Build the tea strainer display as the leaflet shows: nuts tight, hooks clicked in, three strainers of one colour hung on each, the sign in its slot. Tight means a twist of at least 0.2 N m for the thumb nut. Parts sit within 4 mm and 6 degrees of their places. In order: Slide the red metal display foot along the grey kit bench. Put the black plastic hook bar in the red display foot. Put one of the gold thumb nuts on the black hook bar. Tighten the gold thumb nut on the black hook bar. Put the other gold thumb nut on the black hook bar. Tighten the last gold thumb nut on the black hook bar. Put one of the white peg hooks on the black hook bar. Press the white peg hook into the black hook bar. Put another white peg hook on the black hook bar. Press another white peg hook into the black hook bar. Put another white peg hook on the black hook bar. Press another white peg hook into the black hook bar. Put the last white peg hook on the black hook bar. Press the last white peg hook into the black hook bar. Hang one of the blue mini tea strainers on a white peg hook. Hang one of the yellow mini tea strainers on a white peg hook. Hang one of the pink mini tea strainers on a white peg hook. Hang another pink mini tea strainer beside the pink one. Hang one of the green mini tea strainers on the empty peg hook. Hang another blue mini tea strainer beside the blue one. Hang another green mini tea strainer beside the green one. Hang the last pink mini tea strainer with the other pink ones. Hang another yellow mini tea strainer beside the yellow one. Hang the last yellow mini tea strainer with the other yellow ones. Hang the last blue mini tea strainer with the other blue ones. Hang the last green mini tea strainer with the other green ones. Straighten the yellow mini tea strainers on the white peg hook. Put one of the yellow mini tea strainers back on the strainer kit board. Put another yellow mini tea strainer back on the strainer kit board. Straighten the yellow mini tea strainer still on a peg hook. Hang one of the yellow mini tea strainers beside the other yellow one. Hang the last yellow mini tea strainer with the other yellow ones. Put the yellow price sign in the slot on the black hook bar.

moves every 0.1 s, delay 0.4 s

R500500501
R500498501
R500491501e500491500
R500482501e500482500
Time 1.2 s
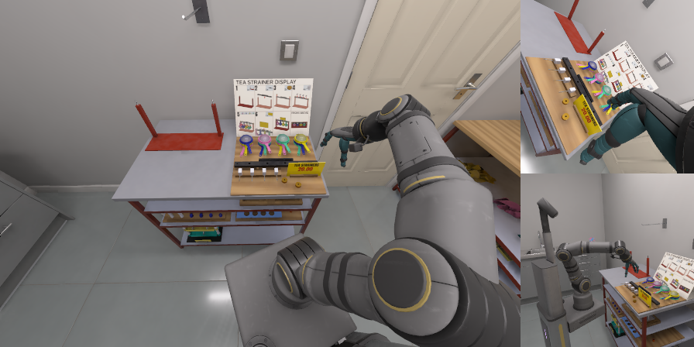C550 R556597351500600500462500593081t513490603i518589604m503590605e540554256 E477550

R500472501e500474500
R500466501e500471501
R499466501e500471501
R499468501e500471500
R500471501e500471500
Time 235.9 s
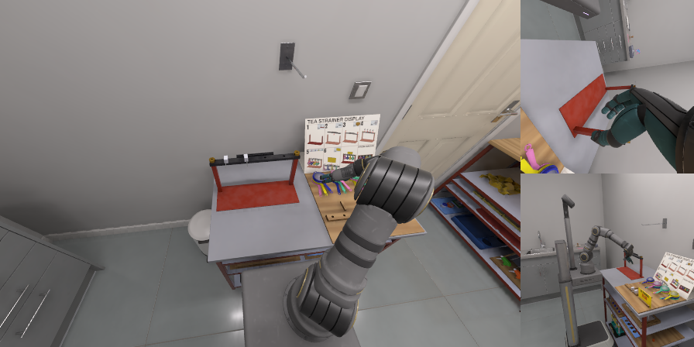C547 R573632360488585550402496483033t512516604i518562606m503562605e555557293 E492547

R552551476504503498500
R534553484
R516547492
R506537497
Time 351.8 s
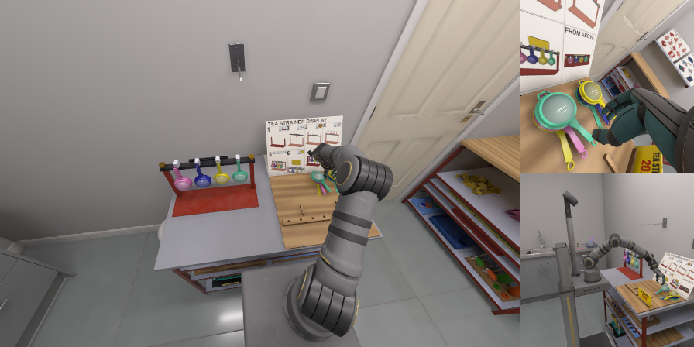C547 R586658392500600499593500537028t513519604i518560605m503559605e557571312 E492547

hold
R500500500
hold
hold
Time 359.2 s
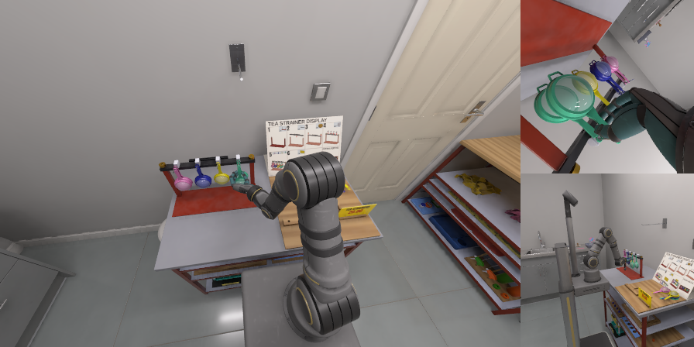C547 R480634375487500599401503487011t513527604i517550605m503550605e525558301 E492547

R500502505502500500500
R501502502502500500500
R501502501503500501500
Rt502509497i500495498
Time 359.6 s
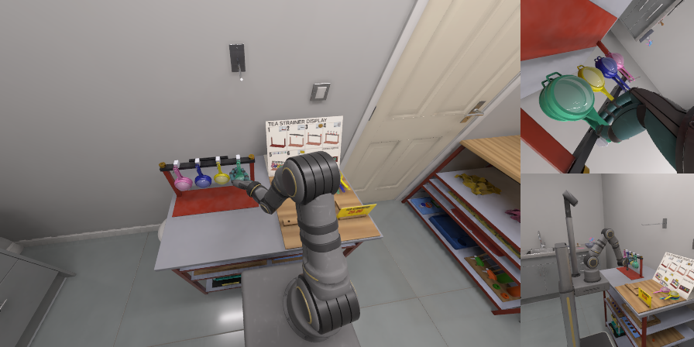C547 R479635380487499599401503487011t511527604i517550605m503551606e525561305 E492547

hold
hold
hold
Rt501507498i500496499
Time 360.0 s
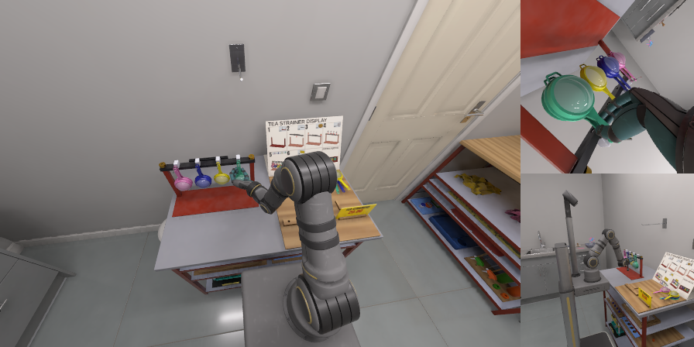C547 R479636381487497599401503487011t511527604i517550605m503551606e525562307 E492547

Rt500502500i500499500m500499500
Rt500499500i500501500m500501500
Rt500499500i500501500m500501500
Rt500498500i500502500m500502500
Rt500498500i500503500m500503500
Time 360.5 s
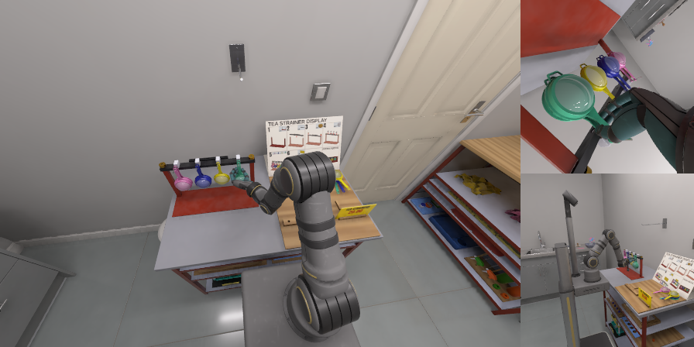C547 R479636381487496599401502488011t512527604i517550605m503551606e524563307 E492547

Rt500497500i500503500m500504500
Ri500503500m500504500
Rt501499500
Ri500502500
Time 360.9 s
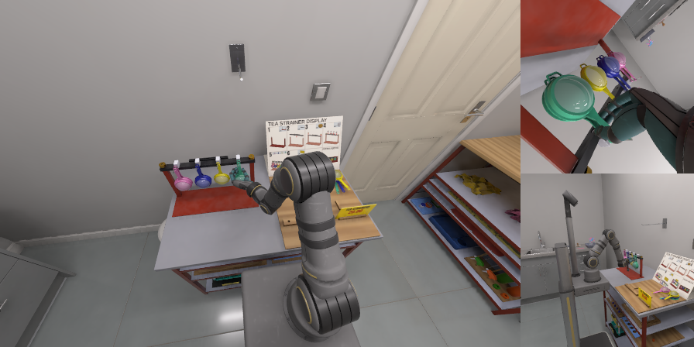C547 R479636381487496599401502488014t512525604i518552605m503552606e524563307 E492547

R501499499t501500500
R502500490
R503500478t500497500i500503500m501502499
R507501463500502502500i500503500m501503499
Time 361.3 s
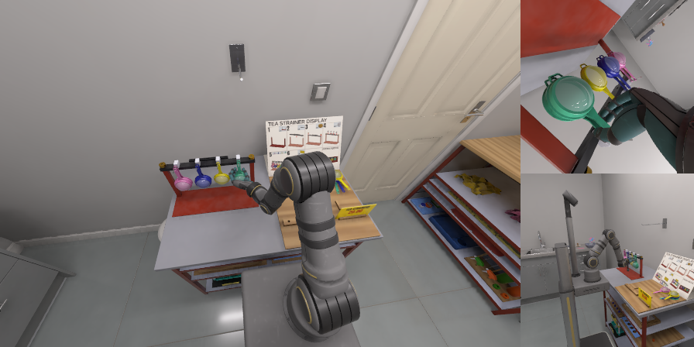C547 R479636381487496599401502488021t512522604i518555605m503556606e524563307 E492547

R512501455499506507500t500497500
R522500464499514516500
R532499481498523525500
R542499499499531531500
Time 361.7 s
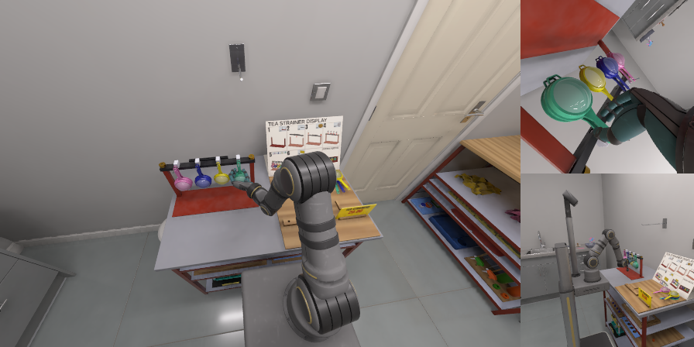C547 R479636378487496599401502488022t512522604i518557605m503557606e525562306 E492547

R549500511499536534500
R552500516499538534500
R555500519498539534500
R556500521497540534500
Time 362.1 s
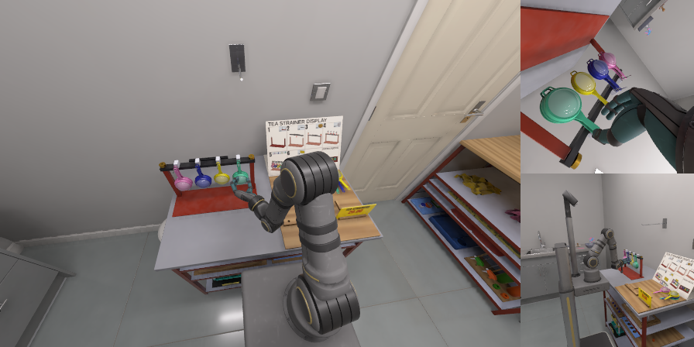C547 R484638367499496600401489498027t512519604i518559605m504560605e524564305 E492547

R556500522496539534500e521506509
R556500523496539534500
R556501523495538535500
R557502523495538535500
